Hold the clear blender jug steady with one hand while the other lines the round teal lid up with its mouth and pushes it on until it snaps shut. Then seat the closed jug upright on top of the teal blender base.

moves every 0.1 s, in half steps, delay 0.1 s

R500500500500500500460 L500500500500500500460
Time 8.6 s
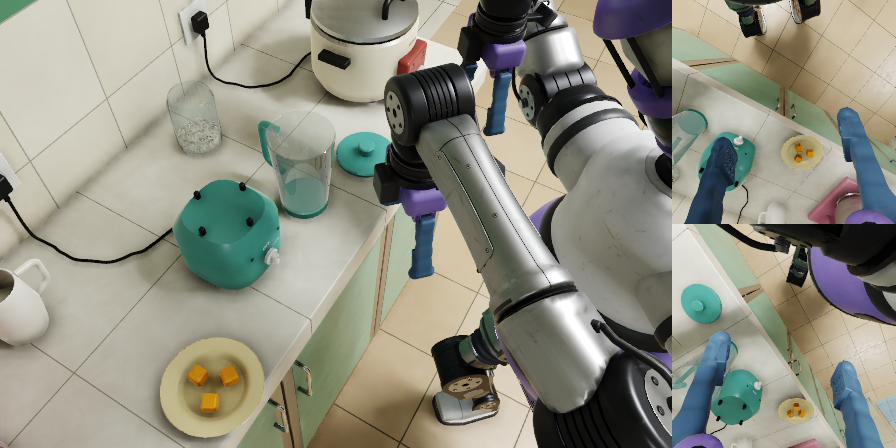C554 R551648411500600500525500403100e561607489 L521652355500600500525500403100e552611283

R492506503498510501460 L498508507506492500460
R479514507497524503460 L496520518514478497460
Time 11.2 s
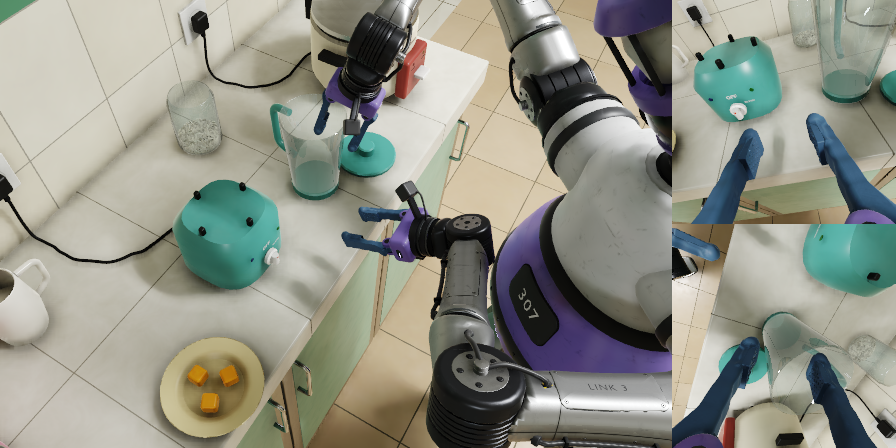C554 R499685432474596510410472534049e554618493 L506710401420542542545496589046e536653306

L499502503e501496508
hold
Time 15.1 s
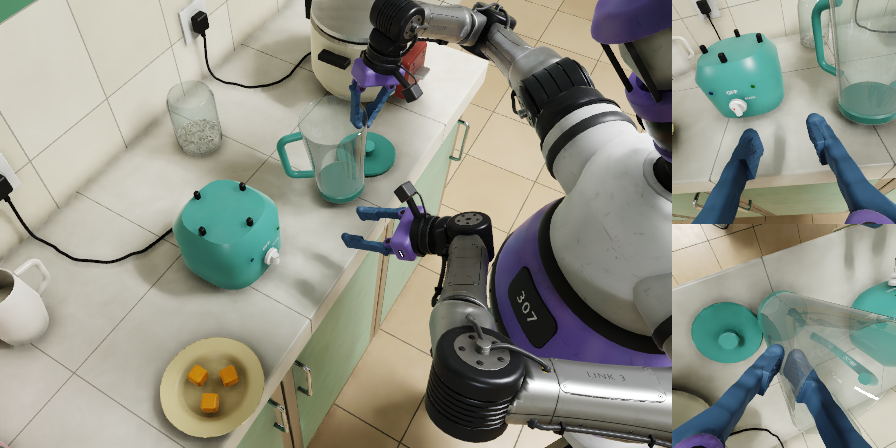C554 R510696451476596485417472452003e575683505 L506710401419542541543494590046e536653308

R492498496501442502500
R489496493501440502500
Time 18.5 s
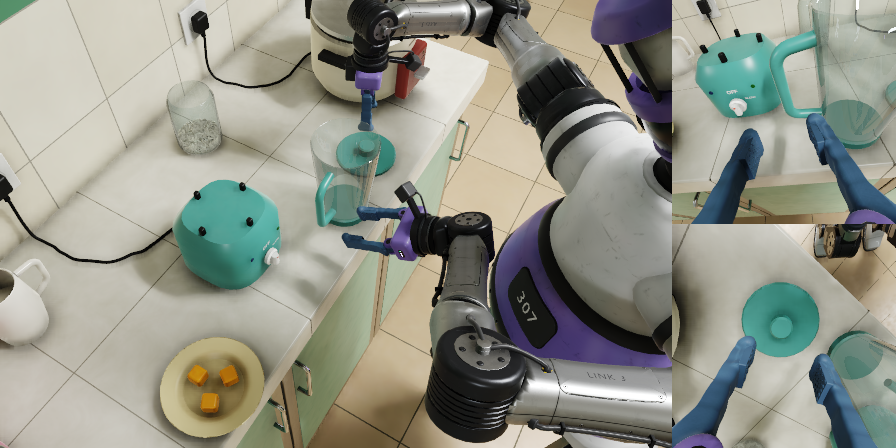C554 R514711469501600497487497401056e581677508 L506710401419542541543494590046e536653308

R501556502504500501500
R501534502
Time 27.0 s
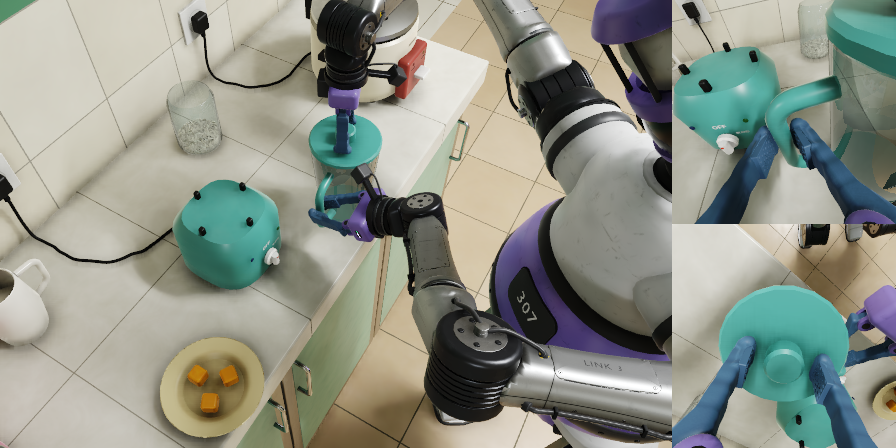C554 R502685433500600500487500401056e551628496 L490710411420543543544493589015e537654314

Re516446479
Re518442472
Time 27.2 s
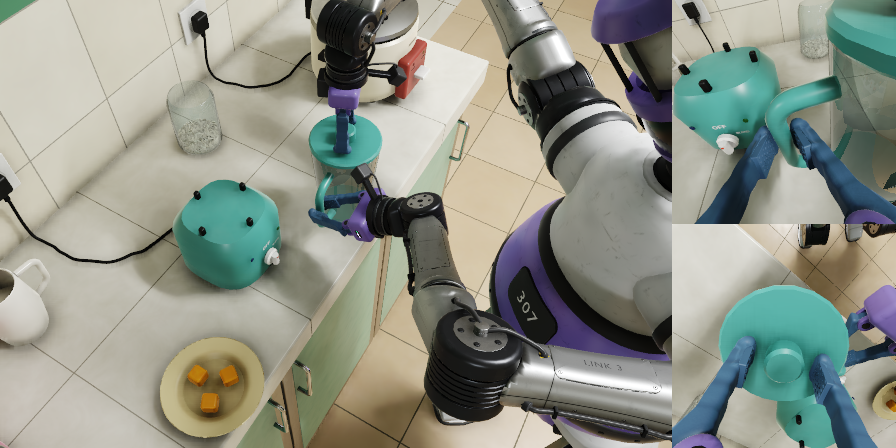C554 R502685433500600500487500401056e553622495 L490710411420543543544493589015e537654314

Re518438468
R500496500e518444468
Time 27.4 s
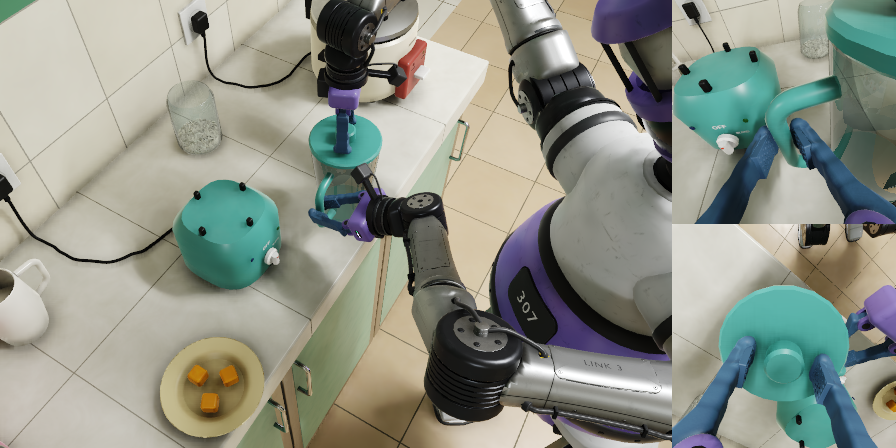C554 R503686433500600500487500401056e555616492 L490710411420543543544493589015e537654314

R500476500e516472486
R503456503e518494502
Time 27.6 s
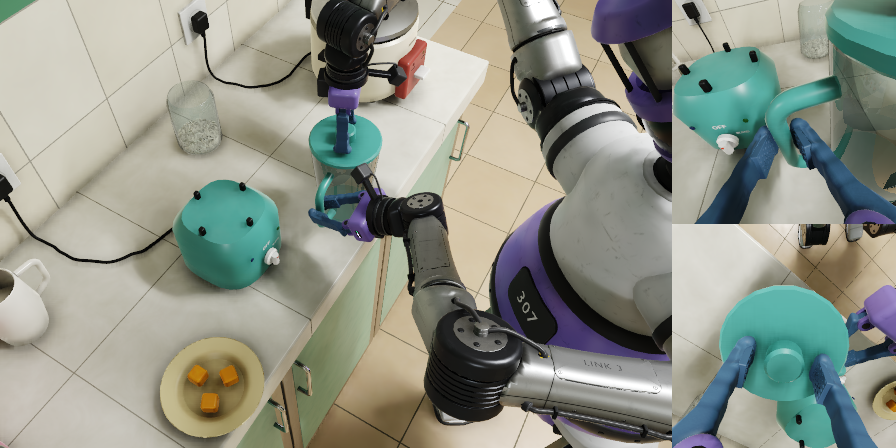C554 R503685433500600500487500401056e557609488 L490710411420543543544493589015e537654314

R516450522
R530454542
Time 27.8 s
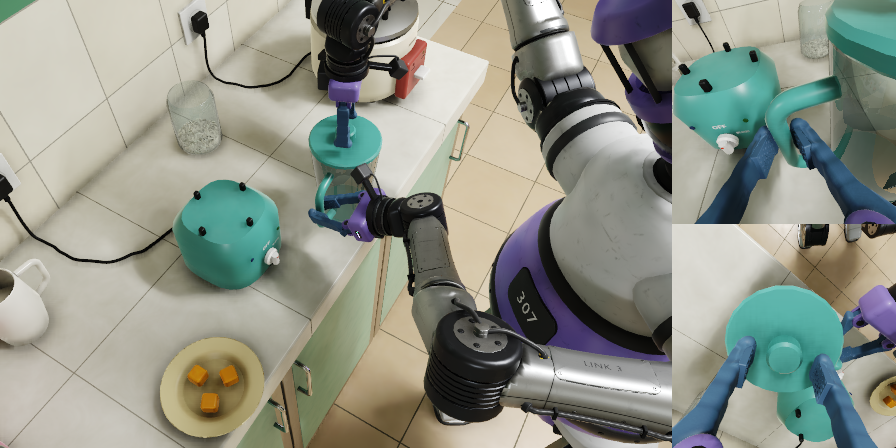C554 R503680433500600500487500401056e559608488 L490710411420543543544493589015e537654314

R542472559
R551488571 L500498500
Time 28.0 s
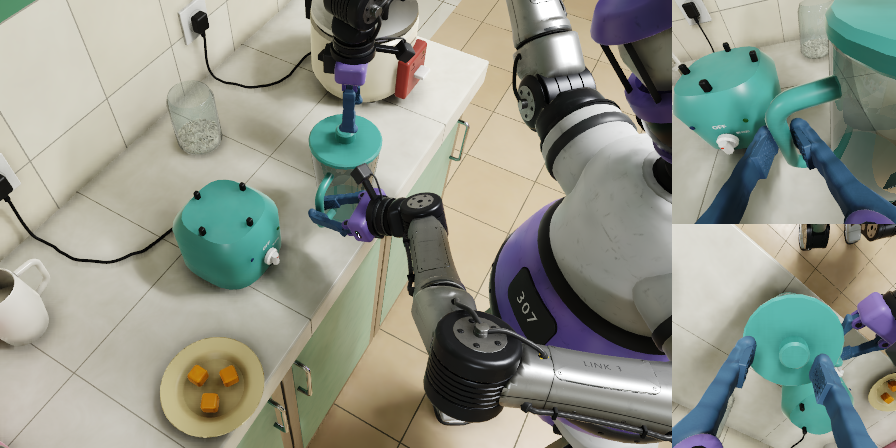C554 R506675438500600500487500401056e564611492 L490710411420543543544493589015e537654314

R554496574e574558546 L500488500502500499500
R553498572e580538529 L498472501504500499500
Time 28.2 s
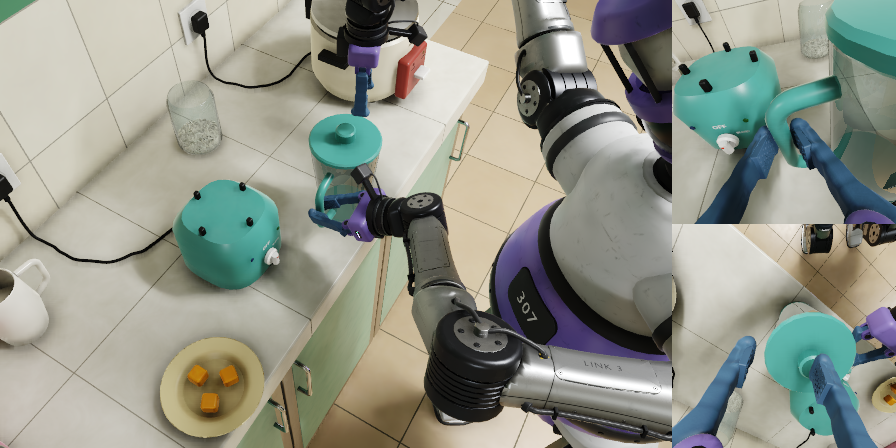C554 R511673446499600499487499401056e572618499 L490710411420543543544493589015e537654314

R549496567e584518515 L495442498508500497500
R546496562e580504503 L487416494509500497500
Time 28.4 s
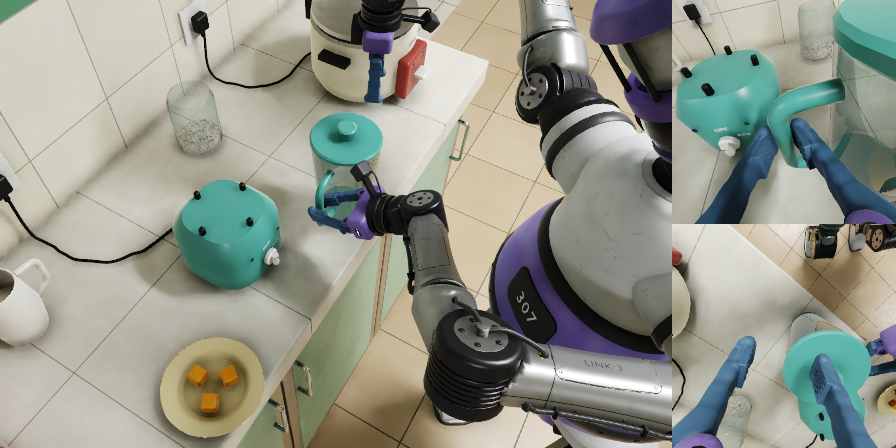C554 R517673453499600499487499401056e581623502 L489707411421543543544493589015e537653313

R540498552 L481406490
R528500537 L476406487
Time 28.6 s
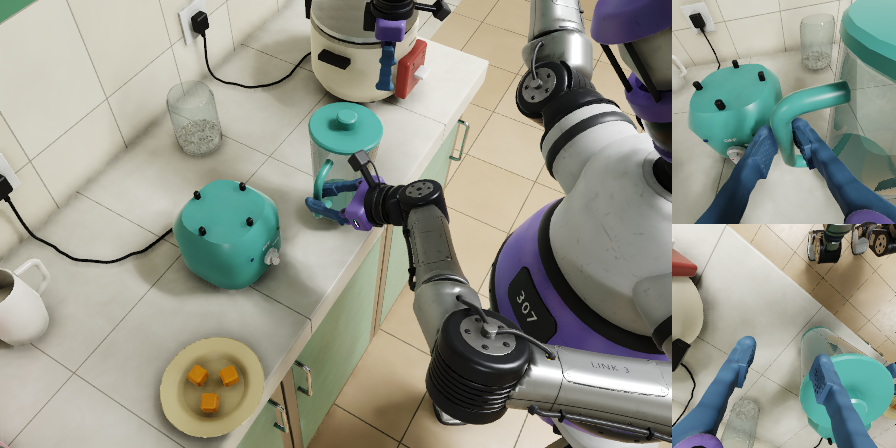C554 R522673460499600499487499401056e590624503 L488698410421543544544490589015e537648310

R514500521 L474408486e510446480
L469410485e512446481
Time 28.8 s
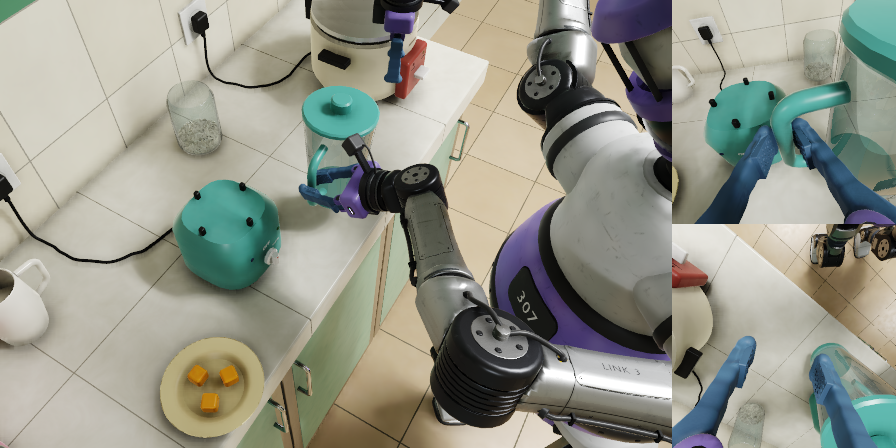C554 R525673465500600499487499401056e596624502 L486688409421543544544490589015e537642308

L462418482e510460480
L449430476e507472478
